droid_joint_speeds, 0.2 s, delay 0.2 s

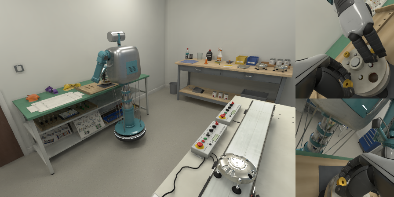R joints 72 21 -91 75 111 -73 -90, 397 -49 116, 0 0 -100, -72 69 0, 18, tips 15 30 124, 24 63 125, 6 64 125. L joints 23 19 -52 117 0 -88 48, 399 62 107, 0 0 -100, -99 13 0, 18, tips 15 -29 124, 24 -61 125, 7 -63 125. Torso joints 410. Base. Camera -1534 1245 739, 62 -67 -41, -75 -66 -4

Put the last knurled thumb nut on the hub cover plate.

[-0.02, -0.02, 0.00, -0.05, -0.01, 0.00, -0.03, 0.97, 0.000, 0.000, 0.000, 0.000, 0.000, 0.000, 0.000, 0.000, 0.000, 0.00, 0.00, 0.00, 0.00, 0.00, 0.00, 0.00, 0.97, 0.000, 0.000, 0.000, 0.000, 0.000, 0.000, 0.000, 0.000, 0.000, 0.000, 0.000, 0.000, 0.00]
